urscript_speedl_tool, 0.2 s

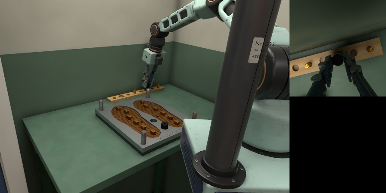R 36 378 1072, -14 98 18, 79 0 62, 25. Base. Camera 1284, 2 39 92, 100 -5 0

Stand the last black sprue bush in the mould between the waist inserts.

speedl(in_tool([0.021, -0.013, -0.191, 0.00, 0.00, 0.00]), a=5)
rq_move(229)
set_base([0.000, 0.000, 0.00])
